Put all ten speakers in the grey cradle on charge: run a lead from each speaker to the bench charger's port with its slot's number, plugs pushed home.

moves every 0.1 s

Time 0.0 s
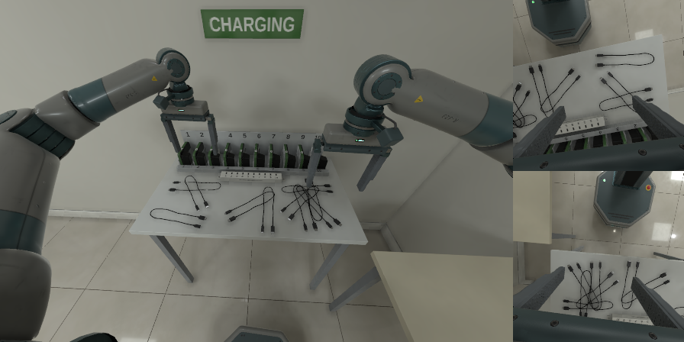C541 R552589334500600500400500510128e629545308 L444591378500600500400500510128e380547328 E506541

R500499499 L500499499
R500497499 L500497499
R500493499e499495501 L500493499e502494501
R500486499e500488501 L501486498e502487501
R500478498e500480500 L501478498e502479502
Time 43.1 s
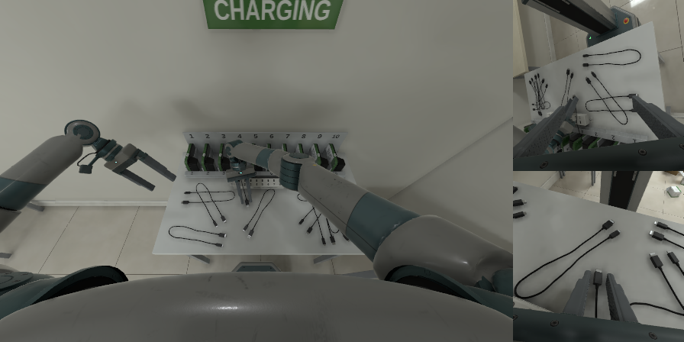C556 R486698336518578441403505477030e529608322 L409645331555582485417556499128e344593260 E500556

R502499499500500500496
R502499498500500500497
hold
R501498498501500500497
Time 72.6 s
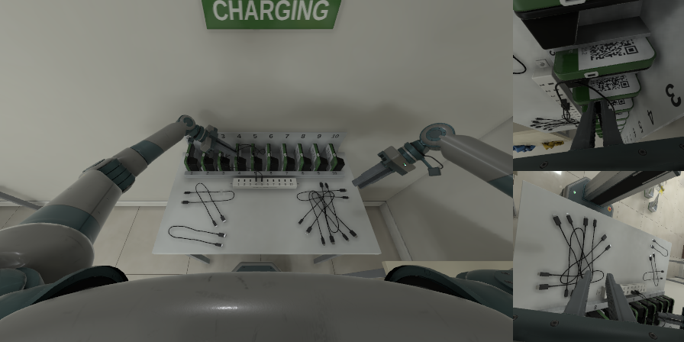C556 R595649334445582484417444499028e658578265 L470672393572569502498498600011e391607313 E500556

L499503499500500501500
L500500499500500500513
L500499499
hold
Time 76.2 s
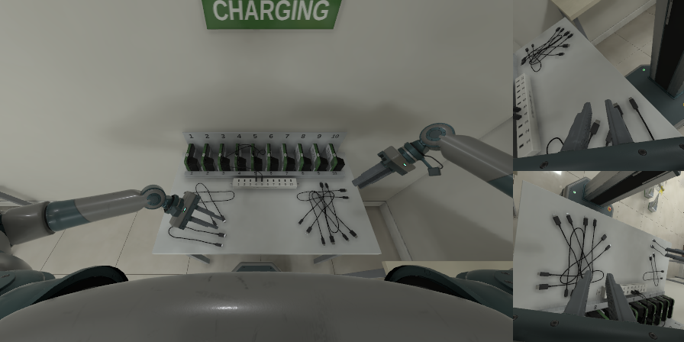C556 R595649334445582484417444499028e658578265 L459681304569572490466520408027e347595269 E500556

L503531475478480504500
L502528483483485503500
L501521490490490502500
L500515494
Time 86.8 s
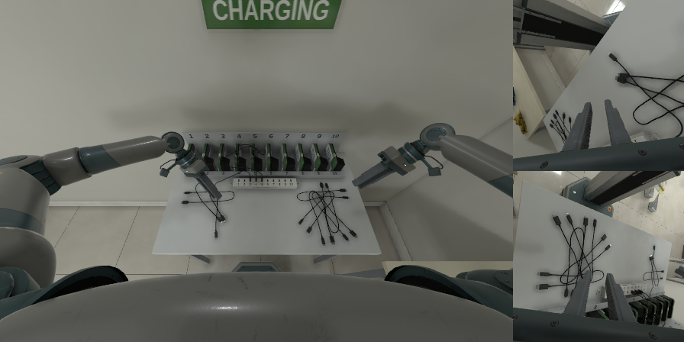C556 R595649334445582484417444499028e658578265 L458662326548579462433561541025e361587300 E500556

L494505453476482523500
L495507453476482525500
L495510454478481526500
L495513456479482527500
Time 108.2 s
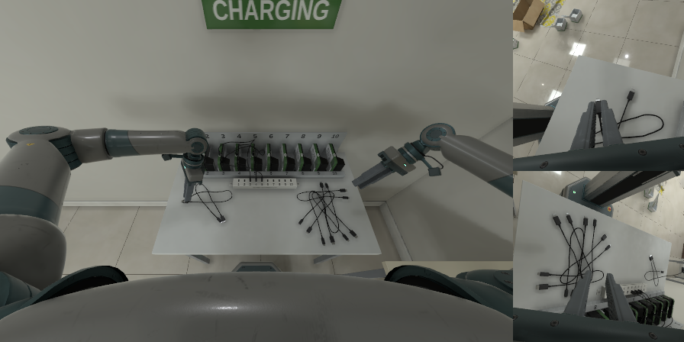C556 R595649334445582484417444499028e658578265 L427662325471589465452518586011e374579316 E500556

L550454483502504477500
L553459482503504477500e492488497
L553461481503505477500e494490498
L548458482504505477500e492489496
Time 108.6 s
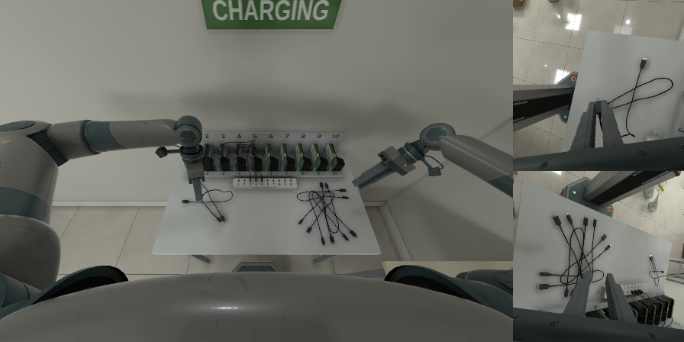C556 R595649334445582484417444499028e658578265 L445648319493595470463526589011e370574314 E500556

L541453485505505477500e486486492
L528445489506505477500
L516438492506505477500
L506433496507505478500
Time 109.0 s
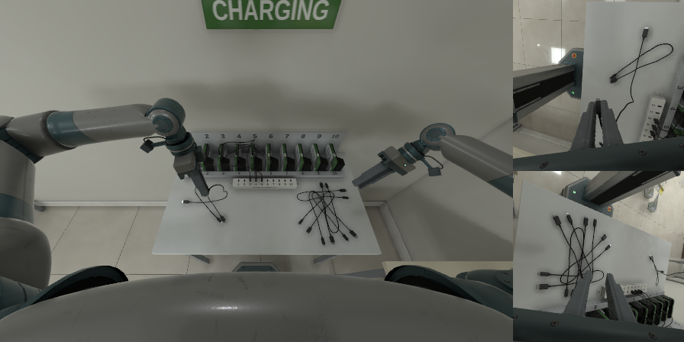C556 R595649334445582484417444499028e658578265 L455629316517596477476526593011e363568310 E500556

L501430499507505478500
L498430503508505478500
L498429506509505479500
L497430509510505479500e472477464
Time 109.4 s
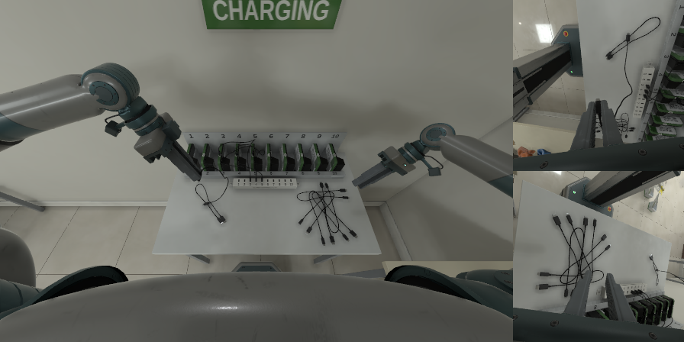C556 R595649334445582484417444499028e659578265 L455605318539591486487520597011e352559298 E500556

L497429511510504479500
L497430514511504479500
L498431516511504480500
L498436516511503481500
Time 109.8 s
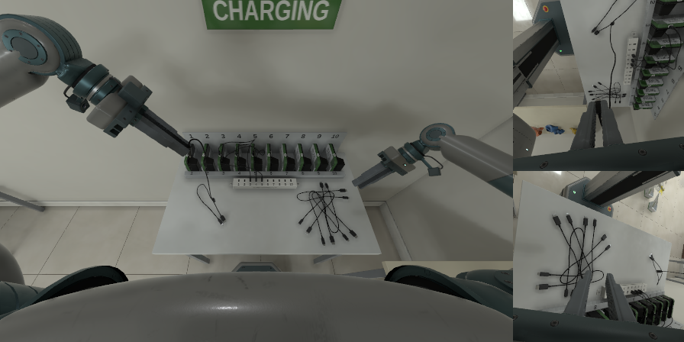C556 R595649334445582484417444499028e659578265 L454581323559581495496509599011e344553287 E500556

L499444516510503484500
L499458512508502487500
L500471508506501491500
L500484504
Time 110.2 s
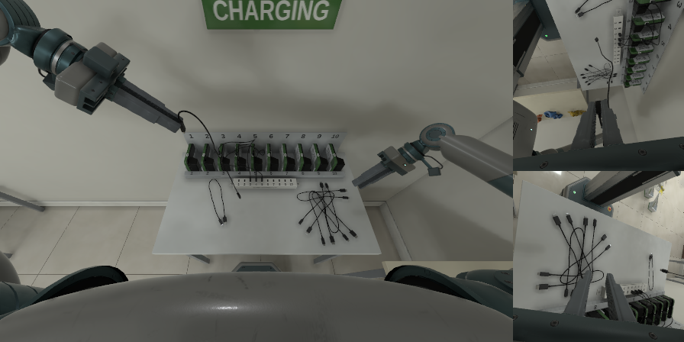C556 R595649334445582484417444499028e658578265 L454568327569572501499500600011e342552282 E500556

hold
hold
hold
hold
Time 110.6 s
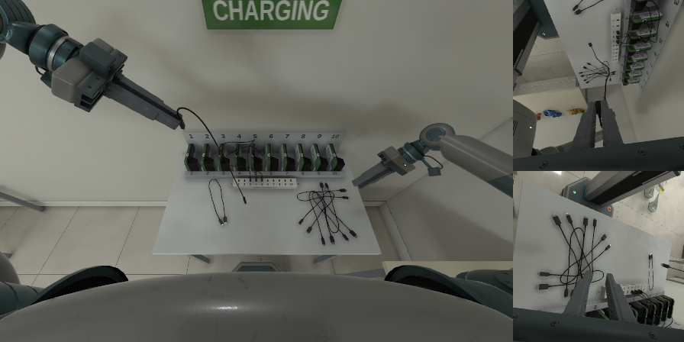C556 R595649334445582484417444499028e658578265 L454567327570571501499500600011e342551282 E500556

hold
hold
hold
hold
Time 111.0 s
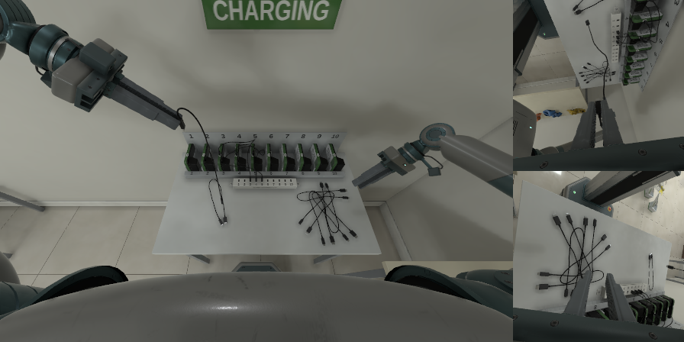C556 R595649334445582484417444499028e658578265 L454567327570571501498500600011e342551282 E500556

hold
hold
hold
hold
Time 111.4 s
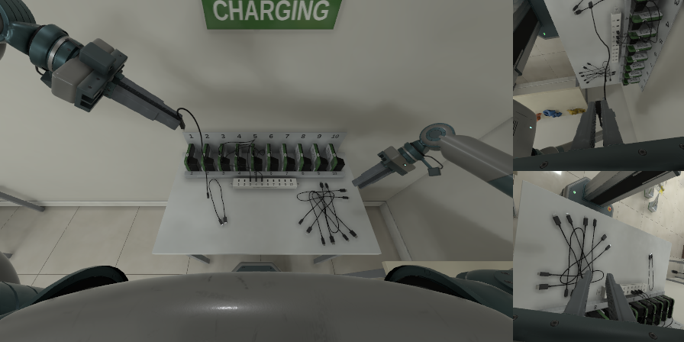C556 R595649334445582484417444499028e658578265 L454567327570571501498500600011e342551282 E500556

hold
hold
hold
hold
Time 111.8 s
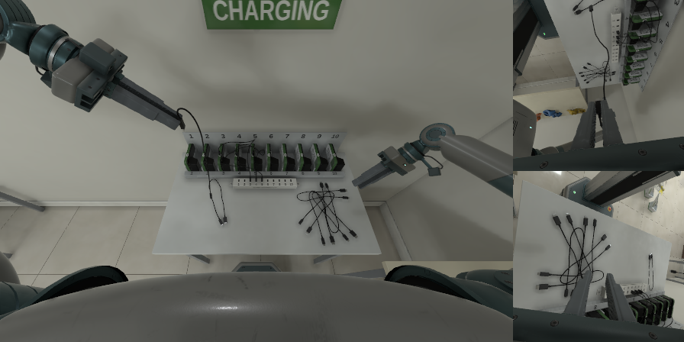C556 R595649334445582484417444499028e658578265 L454567327570571501498500600011e342551282 E500556

hold
hold
hold
hold
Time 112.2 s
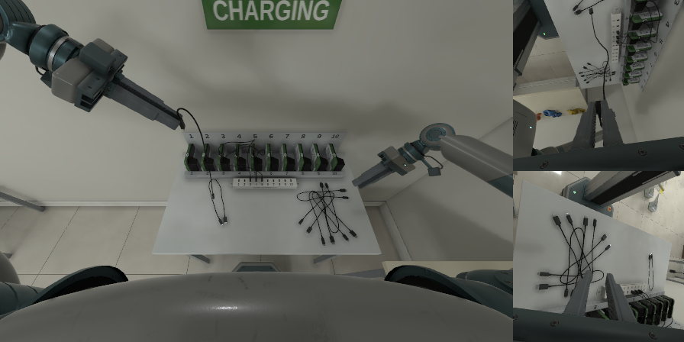C556 R595649334445582484417444499028e658578265 L454567327570571501498500600011e342551282 E500556

hold
hold
hold
hold
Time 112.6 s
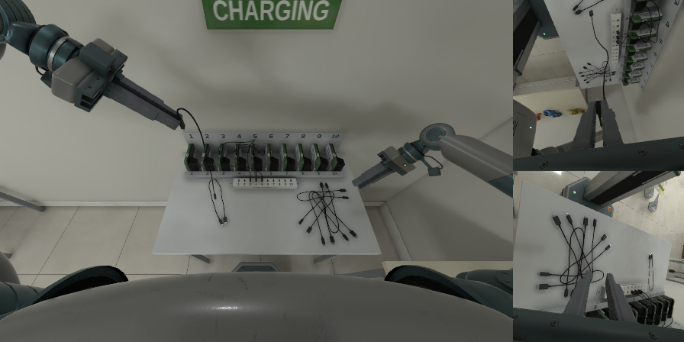C556 R595649334445582484417444499028e658578265 L454567327570571501498500600011e342551282 E500556

hold
hold
hold
hold
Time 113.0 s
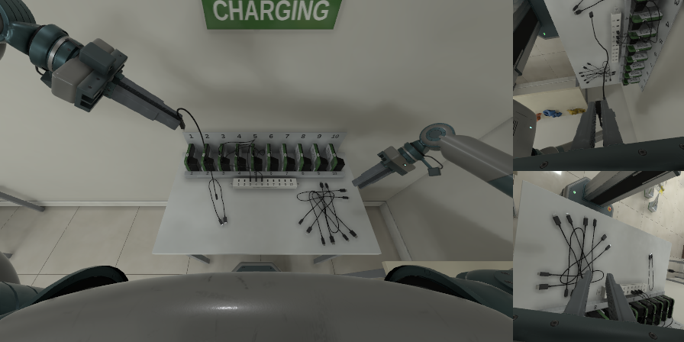C556 R595649334445582484417444499028e658578265 L454567327570571501498500600011e342551282 E500556

hold
hold
hold
hold
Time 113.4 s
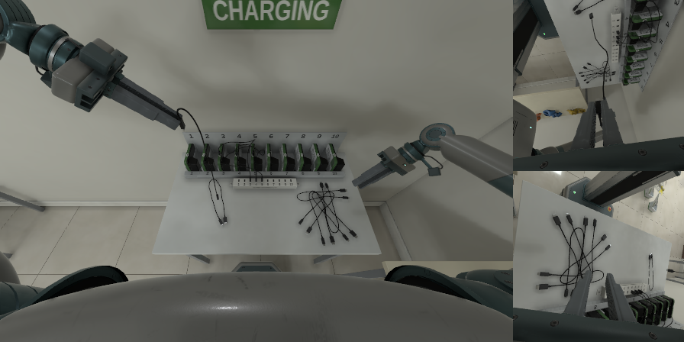C556 R595649334445582484417444499028e658578265 L454567327570571501498500600011e342551282 E500556

L501499499
L503499500
L506500501
L508500503
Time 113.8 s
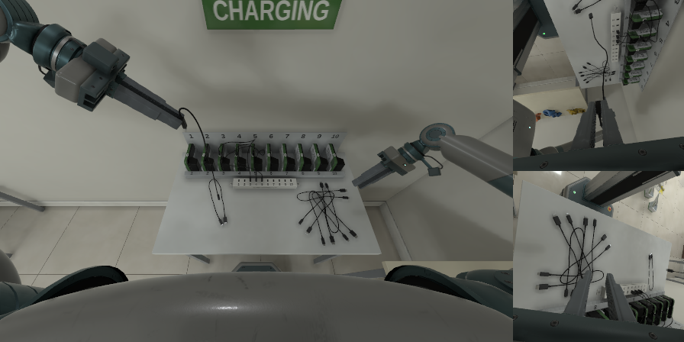C556 R595649334445582484417444499028e659578265 L455567328570571501498500600011e342551283 E500556

L511501504e506497512
L512503505e507500513
L513505505e508501514
L514510505
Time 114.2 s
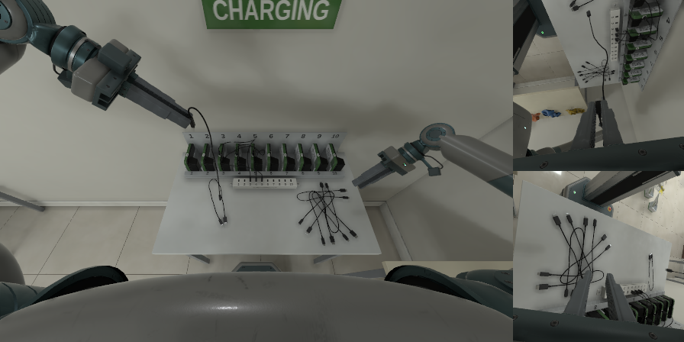C556 R595649334445582484417444499028e658578265 L459568330570571501499500600011e344551287 E500556

L514514505
L514520505
L514525505
L513531505
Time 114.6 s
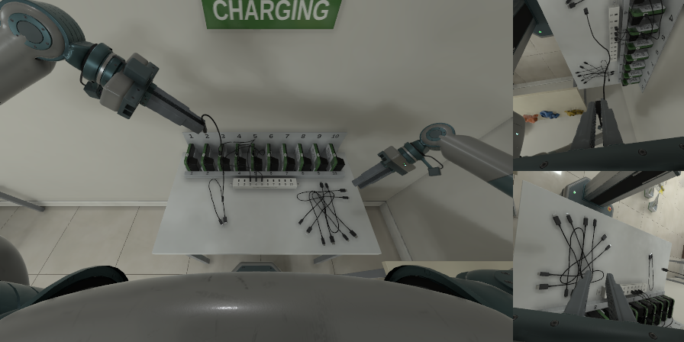C556 R595649334445582484417444499028e658578265 L464576332570571501499500600011e347554291 E500556

L512535505
L510539505
L506542507e503518502
L499544512
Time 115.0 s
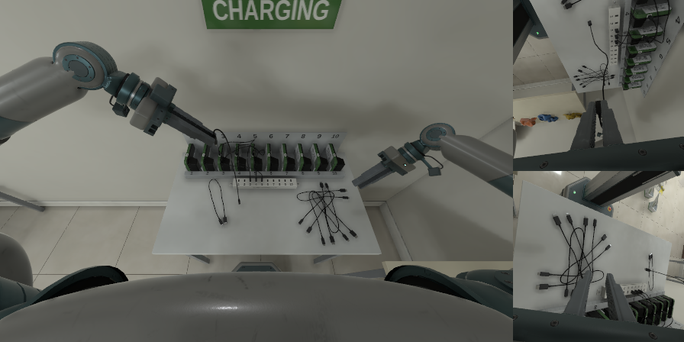C556 R595649334445582484417444499028e658578265 L468589335570571501499500600011e349561293 E500556

L490547518
L481548524
L474548530
L470547534
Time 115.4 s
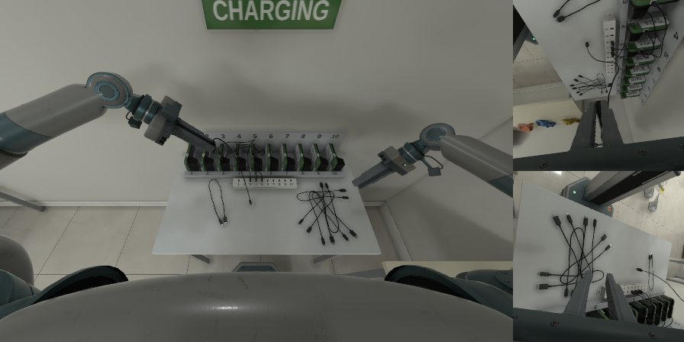C556 R595649334445582484417444499028e658578265 L462606344570571501499500600011e348568291 E500556

L467546536
L466546536
L466545537e506515503
L467544537e508515506
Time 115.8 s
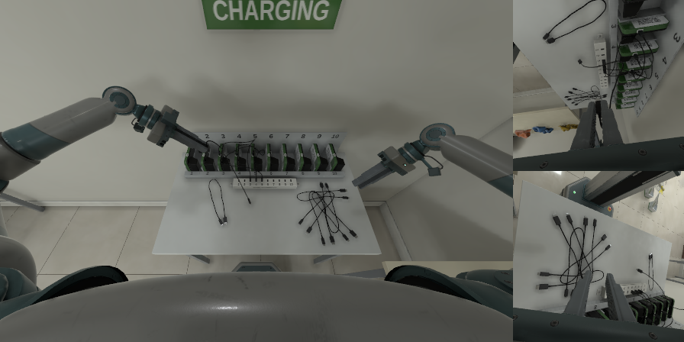C556 R595649334445582484417444499028e659578265 L451620355571571500499500600011e349574289 E500556

L467544538e511516510
L468544539e514518513
L468544540e518519517
L470544540e521520519
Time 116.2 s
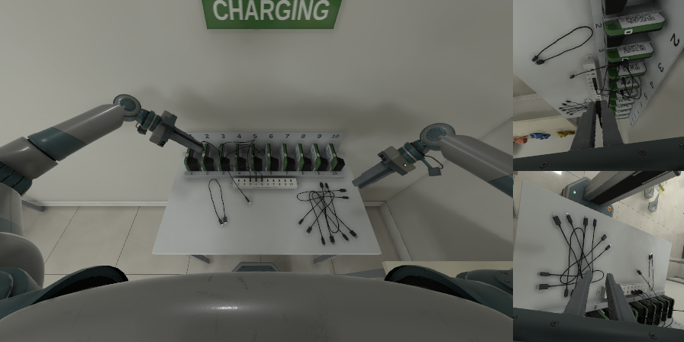C556 R595649334445582484417444499028e659578265 L439638371571571500499500600011e353580293 E500556

L472545540e526521524
L475545540e530521527
L478545540e536522531
L483544535e537520530
